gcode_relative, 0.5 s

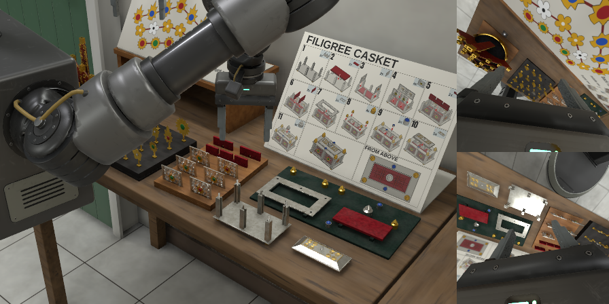R 445 -203 203, 0 0 -100, -75 67 0, 74. L 535 318 287, 0 0 -100, 64 -77 0, 110. Base. Camera -223 -975 788, 54 66 -52, 78 -63 1

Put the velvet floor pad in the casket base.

T1 G91 G1 X64.5 Y-79.3 Z-3.2 A-0.3 B-0.2 C21.8 S59.7
